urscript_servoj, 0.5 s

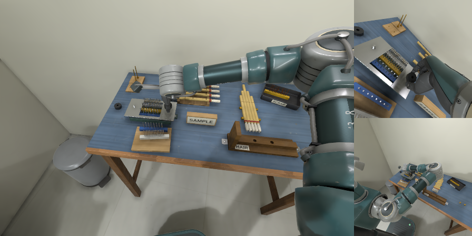R joints 103 32 -112 108 -123 68 -90, 570 -41 67, 0 0 -100, 100 -7 0, 14, tips 18 26 124, 16 66 125, 7 45 63, -10 43 56, -22 42 51. Torso joints 580. Base. Head -8 50. Camera 130 -13 517, 63 -9 -77, -14 -99 0
servoj([1.7929, 0.5644, -1.9585, 1.8827, -2.1515, 1.1886, -1.5693])
rq_move(218)
set_thumb([0.018, 0.026, 0.124])
set_index([0.016, 0.066, 0.125])
set_middle([0.007, 0.045, 0.063])
set_ring([-0.010, 0.043, 0.056])
set_little([-0.022, 0.042, 0.051])
set_torso([0.580])
set_base([0.000, 0.000, 0.0000])
set_head([-0.1407, 0.8741])

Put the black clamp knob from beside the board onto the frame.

servoj([1.7863, 0.5701, -1.9626, 1.8827, -2.1618, 1.1826, -1.5684])
rq_move(255)
set_thumb([0.019, 0.053, 0.116])
set_index([0.019, 0.040, 0.115])
set_ring([-0.010, 0.042, 0.056])
set_little([-0.021, 0.041, 0.052])
set_base([0.000, 0.000, 0.0003])
